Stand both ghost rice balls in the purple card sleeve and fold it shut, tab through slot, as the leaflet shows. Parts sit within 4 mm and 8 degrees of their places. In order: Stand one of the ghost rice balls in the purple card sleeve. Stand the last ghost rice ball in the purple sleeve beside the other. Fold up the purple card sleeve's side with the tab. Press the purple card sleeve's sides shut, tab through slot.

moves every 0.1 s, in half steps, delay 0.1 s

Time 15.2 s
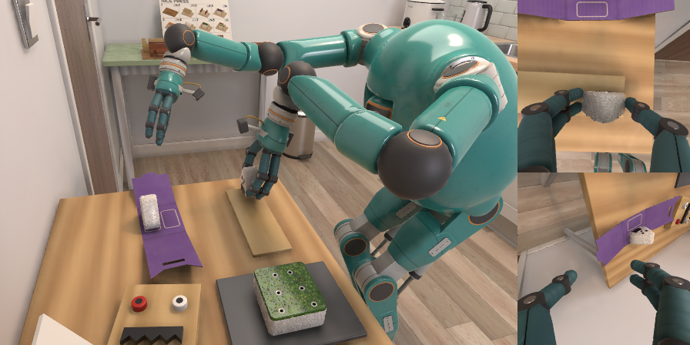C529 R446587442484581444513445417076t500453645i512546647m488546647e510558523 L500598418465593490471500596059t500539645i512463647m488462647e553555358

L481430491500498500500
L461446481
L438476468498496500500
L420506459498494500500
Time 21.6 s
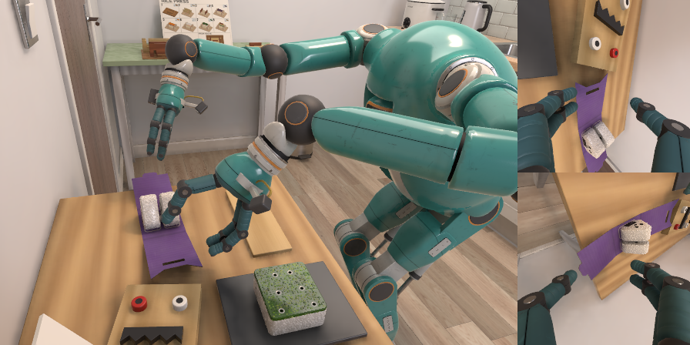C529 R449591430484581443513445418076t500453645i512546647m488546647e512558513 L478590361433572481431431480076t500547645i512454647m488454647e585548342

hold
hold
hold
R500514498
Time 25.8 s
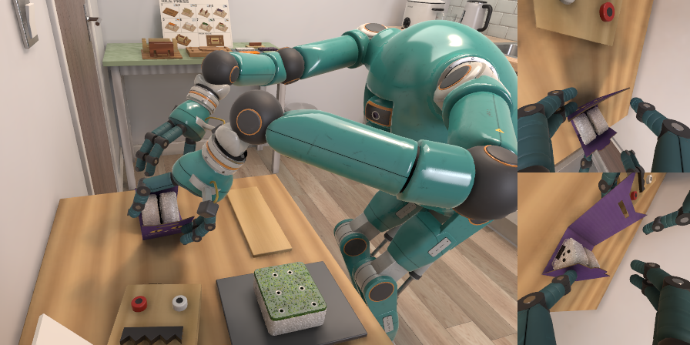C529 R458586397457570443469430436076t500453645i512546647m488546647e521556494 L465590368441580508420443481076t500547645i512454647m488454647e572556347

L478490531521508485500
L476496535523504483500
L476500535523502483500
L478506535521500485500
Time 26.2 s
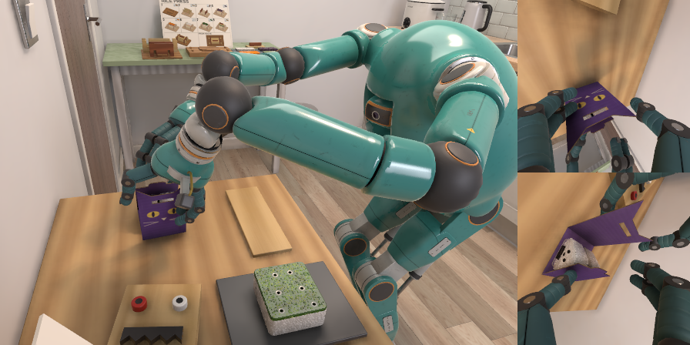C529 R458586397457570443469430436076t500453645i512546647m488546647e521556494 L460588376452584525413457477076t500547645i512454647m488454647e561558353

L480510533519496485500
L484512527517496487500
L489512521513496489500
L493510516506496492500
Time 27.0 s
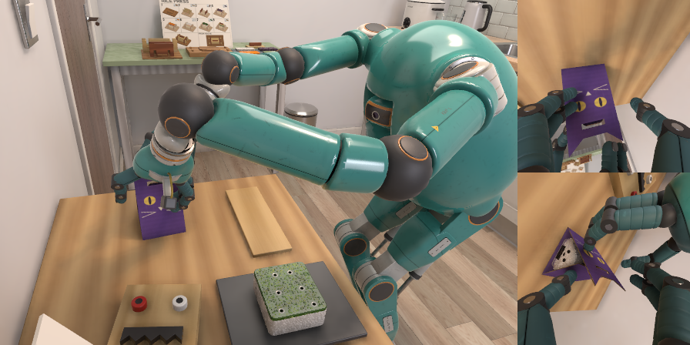C529 R458586397457570443469430436076t500453645i512546647m488546647e521556494 L455592385462585538409474468076t500547645i512454647m488454647e550560362

L498502506
R498498502 L498502506
R498500502 L498502506
R498500502
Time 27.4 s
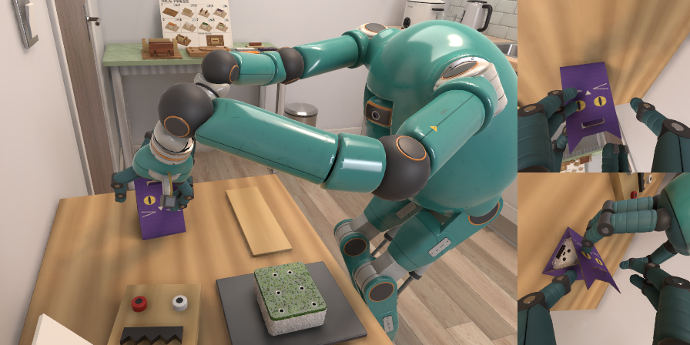C529 R457586398457570443469430436076t500453645i512546647m488546647e521556494 L455592386462585538409474468076t500547645i512454647m488454647e549560362

R498500504 L498502504m500501500
hold
L500502502500498500500
R500500500 L500502502
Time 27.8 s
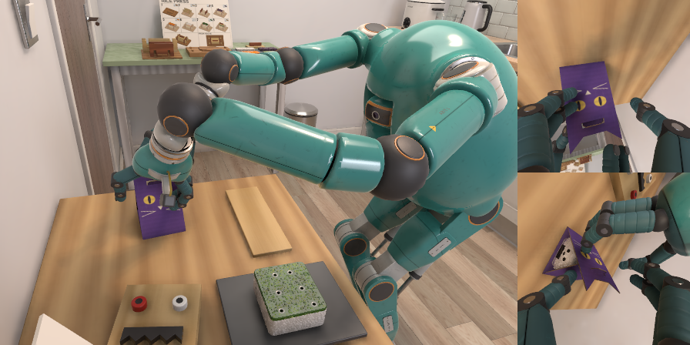C529 R457586398457570443469430436076t500453645i512546647m488546647e521556494 L454592387462585538409474468076t500547645i512454647m488454647e549560362

hold
hold
R497494512 L505496490
R496486528 L515488479
R499474548 L534474466
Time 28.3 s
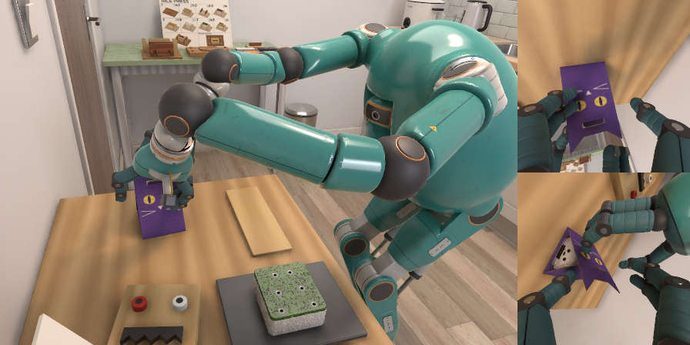C529 R457585399457570443469430436076t500453645i512546647m488546647e520557495 L455592386462585538409474468076t500547645i512454647m488455647e549560362

R510464565 L553464459
R526458570 L568458466
R540456567498500500500e471508578 L575456481
R541460555 L569462488
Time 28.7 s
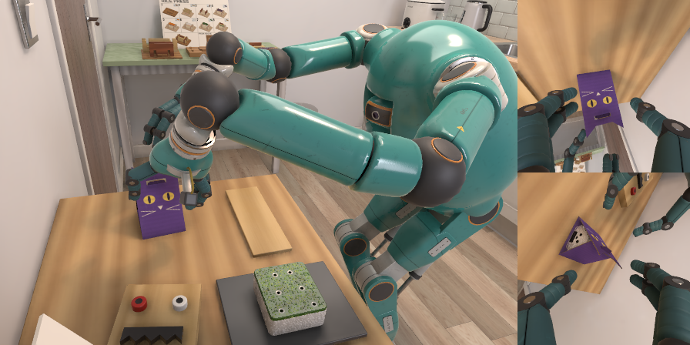C529 R460578412457570443469429436076t500453645i512546647m488546647e513560510 L465585379462585537409473467076t500547645i512454647m488455647e559557354

R533470544500500500500 L555470491
R522480529 L536480494
R513488517 L522488497
R505494508 L510494499
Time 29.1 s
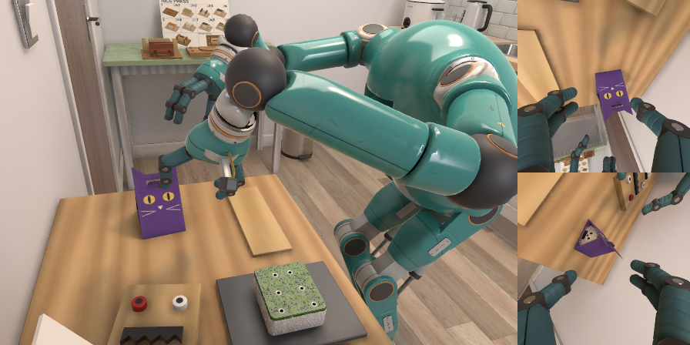C529 R467572421457569443469429437076t500453645i512546647m488546647e510561521 L477578377462585537409473467076t500547645i512454647m488455647e570553348

hold
R500500500
hold
hold
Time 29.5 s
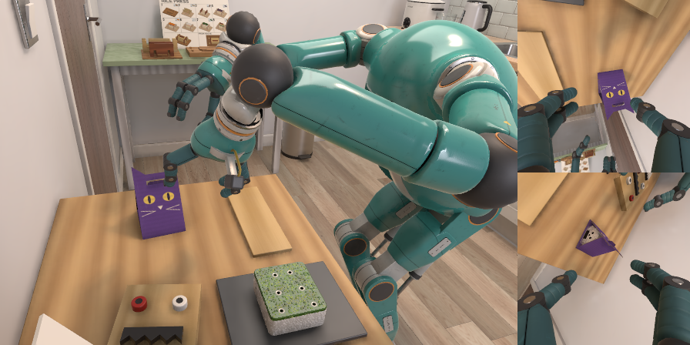C529 R468571423457570443469429437076t500453645i512546647m488546647e510561522 L479577377462585537409473468076t500547645i512454647m488455647e571552347

hold
hold
hold
hold
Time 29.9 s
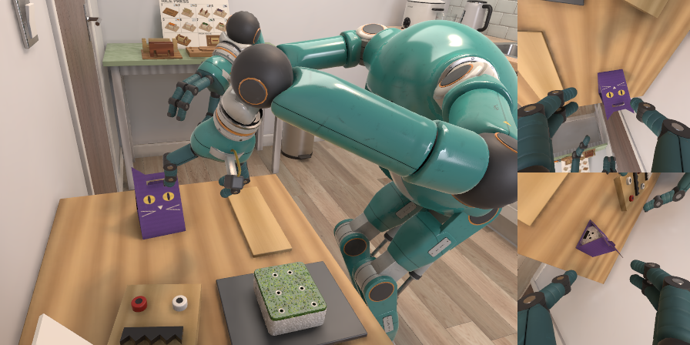C529 R468571423457570443469429437076t500453645i512546647m488546647e510561522 L479577377462585537409474468076t500547645i512454647m488455647e571552347

hold
hold
hold
hold
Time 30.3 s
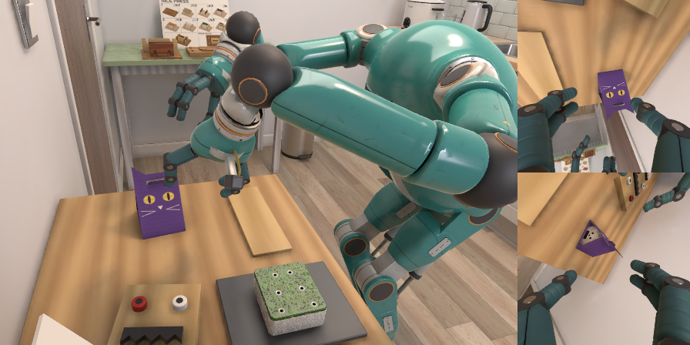C529 R468571422457570443469429437076t500453645i512546647m488546647e510561522 L479577377462585537409474468076t500547645i512454647m488455647e571552347

done
